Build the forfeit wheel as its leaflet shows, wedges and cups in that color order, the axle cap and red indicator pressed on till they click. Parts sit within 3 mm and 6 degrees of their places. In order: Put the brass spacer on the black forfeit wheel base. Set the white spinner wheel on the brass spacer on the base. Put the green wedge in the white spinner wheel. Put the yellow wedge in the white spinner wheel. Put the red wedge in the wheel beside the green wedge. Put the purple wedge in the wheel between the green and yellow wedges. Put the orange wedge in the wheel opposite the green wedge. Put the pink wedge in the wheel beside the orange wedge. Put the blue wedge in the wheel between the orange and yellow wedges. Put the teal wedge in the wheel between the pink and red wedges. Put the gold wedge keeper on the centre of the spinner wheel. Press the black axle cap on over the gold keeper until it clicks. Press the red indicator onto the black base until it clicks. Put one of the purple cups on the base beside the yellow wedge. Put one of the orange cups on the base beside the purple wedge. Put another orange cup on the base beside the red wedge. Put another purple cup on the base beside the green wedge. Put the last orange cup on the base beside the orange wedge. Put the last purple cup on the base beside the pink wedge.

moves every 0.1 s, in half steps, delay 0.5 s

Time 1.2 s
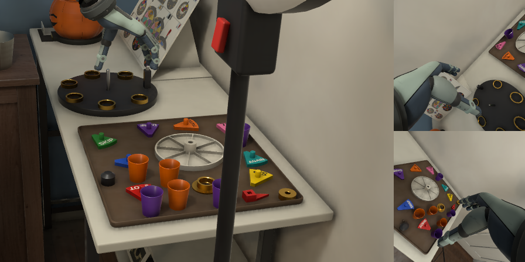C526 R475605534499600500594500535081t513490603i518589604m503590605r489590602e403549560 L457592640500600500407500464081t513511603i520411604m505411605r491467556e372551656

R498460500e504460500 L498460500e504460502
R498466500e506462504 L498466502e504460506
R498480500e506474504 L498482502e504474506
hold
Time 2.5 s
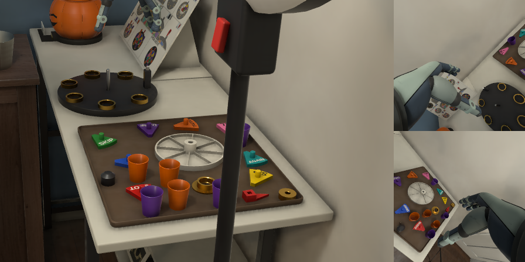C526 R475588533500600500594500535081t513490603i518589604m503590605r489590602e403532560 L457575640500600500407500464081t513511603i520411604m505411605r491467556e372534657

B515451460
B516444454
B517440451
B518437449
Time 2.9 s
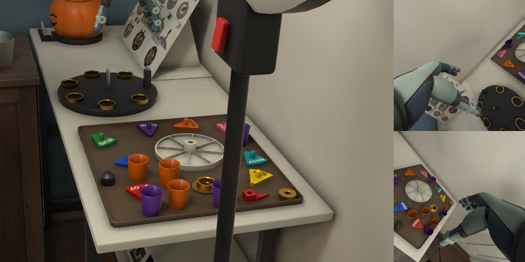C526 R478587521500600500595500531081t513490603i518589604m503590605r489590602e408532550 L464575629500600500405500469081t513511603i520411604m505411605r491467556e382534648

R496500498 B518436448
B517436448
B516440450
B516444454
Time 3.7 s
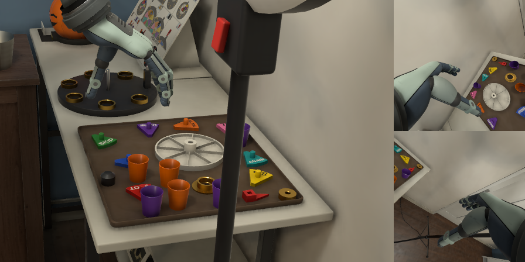C526 R483588440499600501600500503081t513490603i518589604m503590605r489590602e423532489 L500575547500600500400500496081t513511603i520411604m505411605r491467556e425533591

B504487489
hold
hold
hold
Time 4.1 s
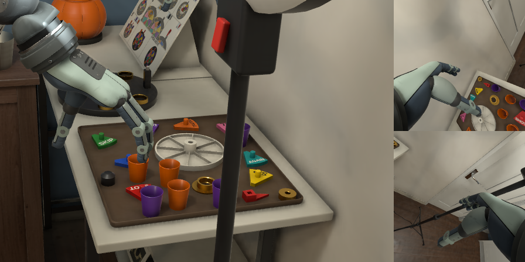C526 R479588413500600501600500493081t513490603i518589604m503590605r489590602e424532466 L506575517500600500400500506081t513511603i520411604m505411605r491467556e437533567

hold
hold
hold
hold
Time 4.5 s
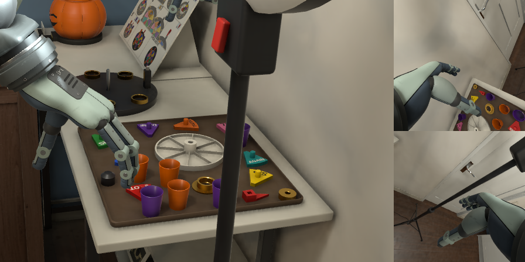C526 R477588406500600500600500490081t513490603i518589604m503590605r489590602e424532462 L507574510500600500400500509081t513511603i520411604m505411605r491467556e439533562

hold
hold
hold
L506510504500498500500t500499500i500504501m500501500
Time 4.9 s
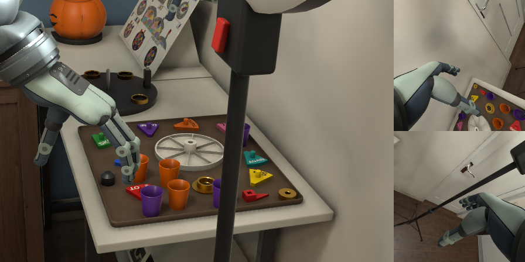C526 R477588406500600501600500490081t513490603i518589604m503590605r489590602e424532462 L507575509500600500400500509081t513511603i520411604m505411605r491467556e439533562

L514526509500496500500t500495501i500507501m500505500
L529548517500492500500t500492501i500510501m500508500
L541568526500488500500t500490501i500511500m500511500
L551580530500486500500t500489500i500511500m500511500
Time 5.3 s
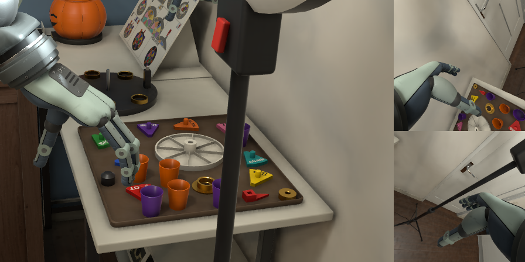C526 R477588406500600500600500490081t513490603i518589604m503590605r489590602e424532462 L507575510500600500400500509081t513511603i520411604m505411605r491467556e439533562

L553586532500486500500t500489500i500509500m500511500
L553586532500486500500t500495500i500504500m500505500
L553588532500484498500t500495500i500503500m500505500
L555588532500484498500t500495500m500501500
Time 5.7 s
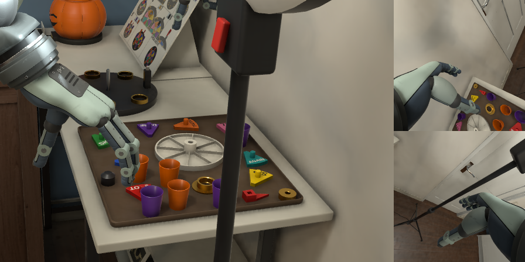C526 R477588406500600501600500490081t513490603i518589604m503590605r489590602e424532462 L513584513500600500400500503071t513503604i520422606m505418605r491467556e444537563

L555586532500486498500t500485499i500506500m500506499r500499498
L555586530500486500500t500498500i500501500m500502500r500499500
L553586530500484500500m500502500
L553588530500484498500r500500501e545566486
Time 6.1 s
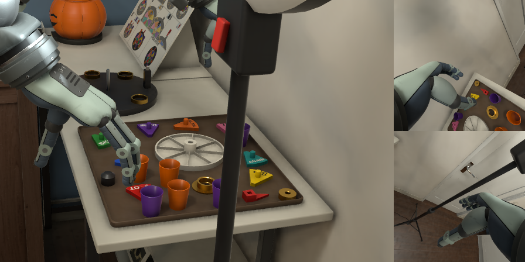C526 R477588406500600501600500490081t513490603i518589604m503590605r489590602e424532462 L524600518500600500400500494053t513494604i520429605m505427605r491467556e453544564

L553588530500486498500
L555588532500486500500
L553586532500486500500
L549588528500486498500
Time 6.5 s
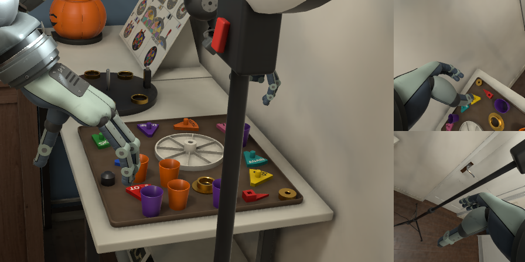C526 R477588406500600500600500490081t513490603i518589604m503590605r489590602e424532462 L538621525500600500402500481043t513488604i520432605m505431605r491466555e462555562

L543590522500488498500
L529592515500492498500
L518588511500496498500
L508568506
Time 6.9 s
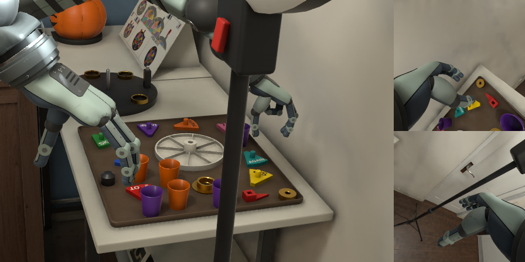C526 R477588406500600500600500490081t513490603i518589604m503590605r489590602e424532462 L548638531499600500404499472047t513490604i520431605m505431605r491466555e470570557

L500542502500498498500
L496518500
L496504500
hold
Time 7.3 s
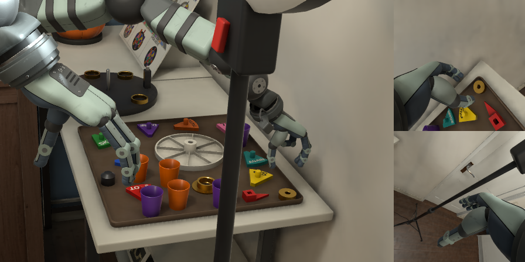C526 R477588406500600501600500490081t513490603i518589604m503590605r489590602e424532462 L557657535500600500406500465047t513490604i520431605m505431605r491466555e475586551

hold
hold
hold
L494498502
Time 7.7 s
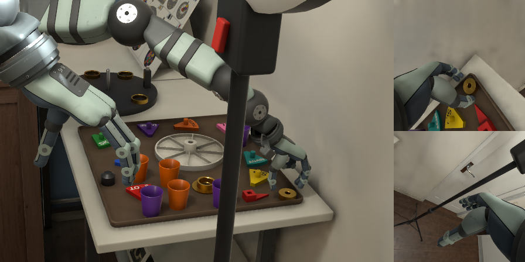C526 R477588406500600500600500490081t513490603i518589604m503590605r489590602e424532462 L558666535500600500407500464047t513490604i520431605m505431605r491466555e475591550

L494496504
L494496504
hold
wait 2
L500504500
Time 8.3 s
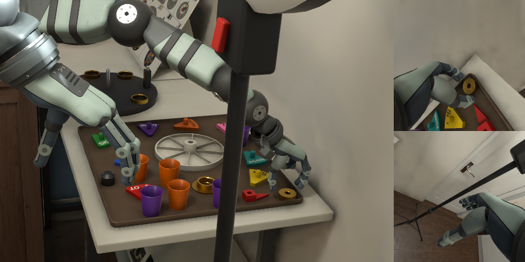C526 R477588406500600501600500490081t513490603i518589604m503590605r489590602e424532462 L558666535500600500407500464047t513490604i520431605m505431605r491466555e475590551

L502510500
L502516500
L502518500t500498500i500502500m500502500
L502516500t500494500i500505500m500505500
L502512500
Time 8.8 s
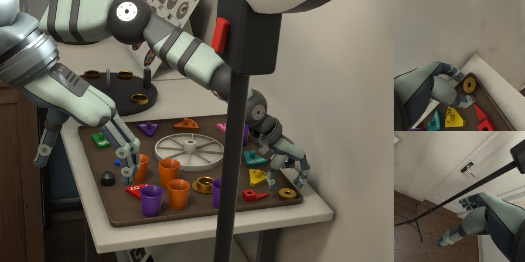C526 R477588406500600501600500490081t513490603i518589604m503590605r489590602e424532462 L558666535501600500407501464047t513490604i520431605m505431605r491466555e475590551

L498514500t500495500i500505500m500505500
Lt500496500i501505500m500505500
Lt500496500
Lt500501500i501505500m500505500
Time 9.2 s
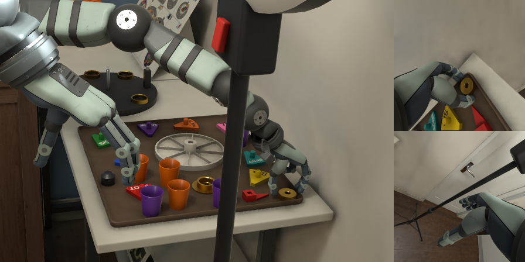C526 R477588406500600501600500490081t513490603i518589604m503590605r489590602e424532462 L559669535501600500407501464045t513490604i520433605m505432605r491466555e475594548

Lm500505500
Li500505500
Lm500499500
Li500505500m500498500
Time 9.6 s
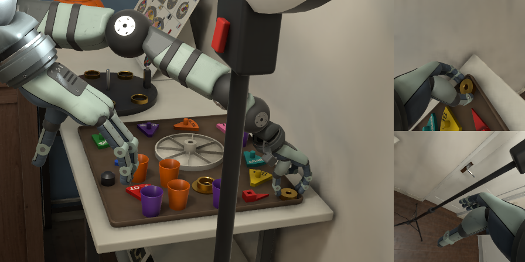C526 R477588406500600501600500490081t513490603i518589604m503590605r489590602e424532462 L560669535502600500407502464034t513484605i520437605m505438605r491466555e475596548

hold
Li500506500
hold
Li500506500
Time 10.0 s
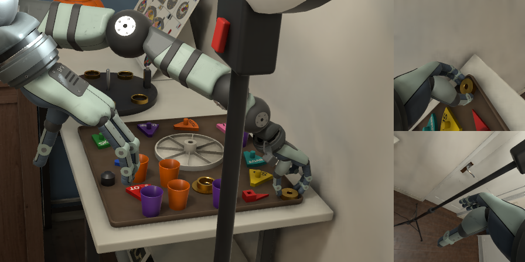C526 R477588406500600500600500490081t513490603i518589604m503590605r489590602e424532462 L560669535502600500407502464033t513486605i520438605m505442605r491466555e475596548

Li500507499
Li500507499
L488512498i500508499
L488502498
L488486500t500497500i500502500m500501500
L485452515498496502500t501489499i499502499m500503499r500500499
L471432531498492500500i499503499m500504499r500500497
